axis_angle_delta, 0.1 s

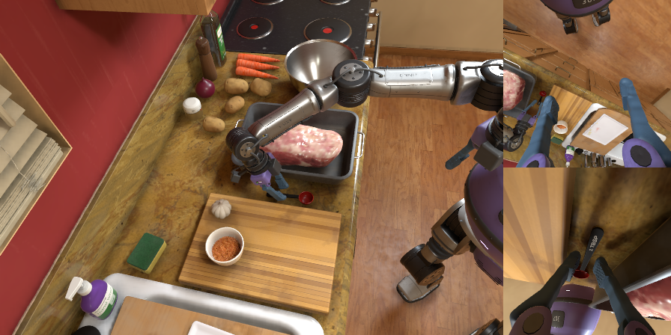R 553 -438 37, -30 30 -90, -70 -72 0, 24. L 371 -63 369, 0 0 -100, 0 100 0, 100. Camera 843 87 946, -23 -56 -79, -86 51 -11

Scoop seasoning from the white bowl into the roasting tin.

right position: 0.0 0.0 -0.2; rotation: -0.28 0.00 -0.96 0.3
left position: 0.0 0.0 0.0
